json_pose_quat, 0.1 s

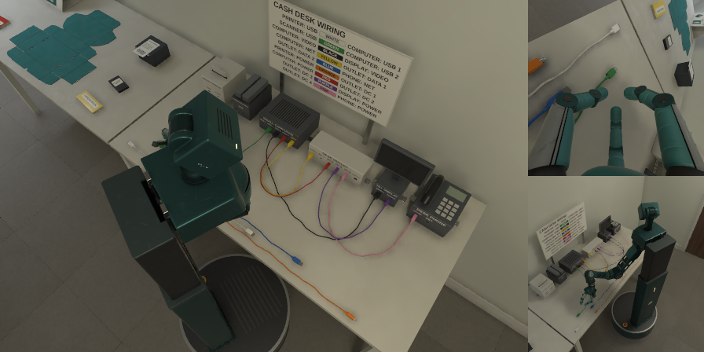R 65 557 83, -19 72 -67, 75 55 37, 29, tips 0 -23 153, 20 11 153, -19 11 153. Base. Camera -54 -454 1292, 25 47 -85, 86 -51 -3
{"arm": {"position": [0.065, 0.557, 0.083], "rotation": [0.248, -0.350, -0.843, -0.324], "gripper": 0.029, "thumb": [0.000, -0.023, 0.153], "index": [0.020, 0.011, 0.153], "middle": [-0.019, 0.011, 0.153]}, "base": [0.000, 0.000, 0.000]}

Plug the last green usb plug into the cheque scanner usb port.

{"arm": {"position": [0.059, 0.569, 0.078], "index": [0.020, 0.012, 0.153], "middle": [-0.019, 0.012, 0.152]}}
